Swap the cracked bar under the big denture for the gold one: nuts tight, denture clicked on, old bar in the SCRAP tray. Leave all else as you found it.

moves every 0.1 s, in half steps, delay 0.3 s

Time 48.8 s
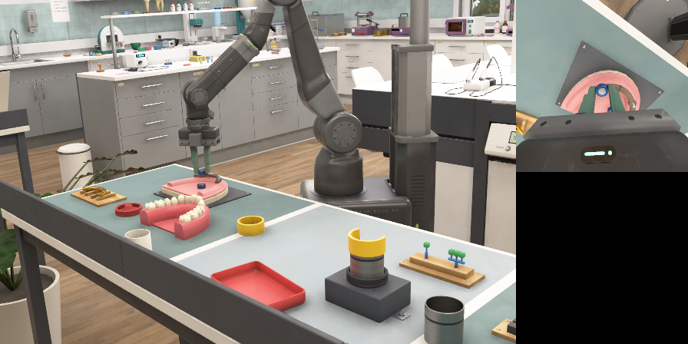C516 R451622667500600500598500478023e514495662

R502498500500406500500
R502498500500388500500
R502498500500384500500
R502498500500384500500
R502498500500384500500
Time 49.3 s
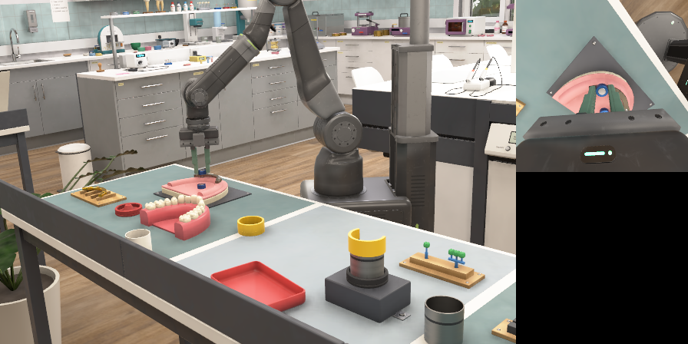C516 R451622667500600500600500504022e514495662

R502498500500384500500
R502498500500384500500
R502498500500384500500
R502498500500384500500
R502498500500382500500
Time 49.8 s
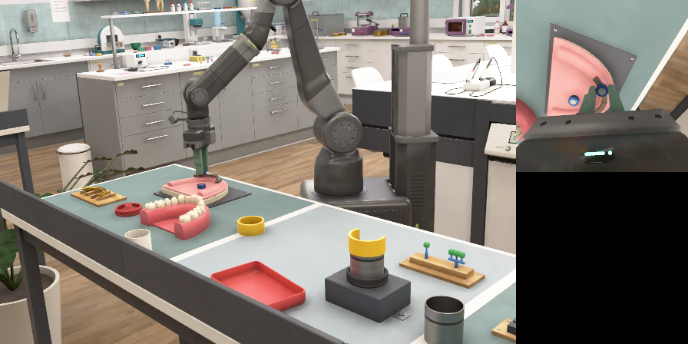C516 R451622667500600500530500595022e514495662

R502498500500382500500
R502498500500384500500
R502498500500384500500
R502498500500384500500
R502498500500384500500
